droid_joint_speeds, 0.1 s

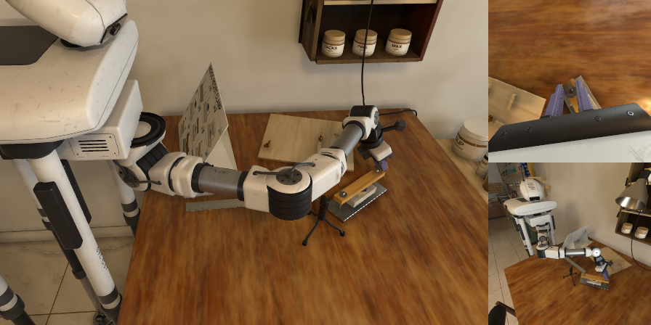R joints 30 96 -91 84 -104 66 43, 916 152 910, 49 15 -86, 27 -96 -1, 23. Torso joints 584. Base. Camera 444 -659 1616, 4 76 -65, 100 -5 0

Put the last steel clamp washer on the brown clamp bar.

[0.01, 0.00, 0.00, 0.01, 0.00, 0.00, 0.01, 0.82, 0.000, 0.000, 0.000, 0.00]
